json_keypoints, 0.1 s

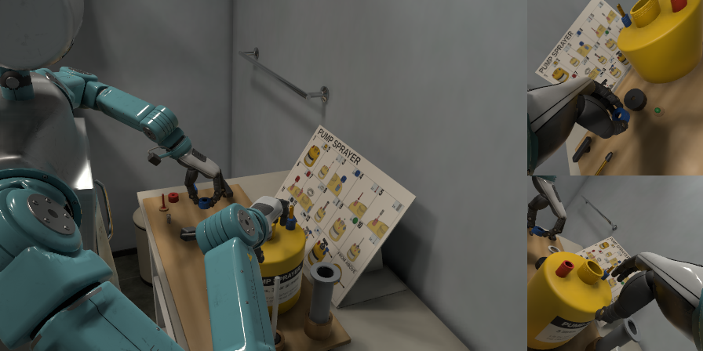R 431 -44 213, 35 29 -89, 68 58 45, 71, tips 15 3 125, 24 88 126, 6 89 125. L 387 259 131, -1 0 -100, -94 33 1, 22, tips 16 -27 124, 25 -65 126, 6 -65 125. Base. Camera 143 -644 696, 36 81 -47, 92 -39 5
{"right": {"points": [389.1, -78.5, 320.3, 399.8, -69.7, 192.7, 461.5, -17.3, 233.8], "thumb": [14.9, 2.7, 124.7], "index": [23.9, 88.5, 125.7], "middle": [6.1, 88.5, 125.2]}, "left": {"points": [387.8, 259.2, 251.2, 366.8, 266.3, 131.3, 406.7, 252.1, 131.0], "thumb": [15.5, -27.3, 123.6], "index": [24.6, -64.6, 125.6], "middle": [6.0, -64.8, 124.8]}, "base": [0.0, 0.0, 0.000]}

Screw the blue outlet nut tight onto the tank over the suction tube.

{"right": {"points": [375.4, -87.1, 282.0, 396.8, -70.1, 158.6, 450.4, -27.8, 199.3], "thumb": [15.4, 8.8, 125.0], "index": [23.5, 87.4, 125.7], "middle": [6.1, 85.9, 125.2]}, "left": {"points": [412.5, 230.8, 273.7, 398.5, 231.8, 153.7, 425.9, 230.5, 153.7], "thumb": [17.2, -44.8, 118.4], "index": [22.3, -53.7, 122.3], "middle": [5.9, -56.5, 121.5]}, "base": [-0.2, 0.1, 0.000]}
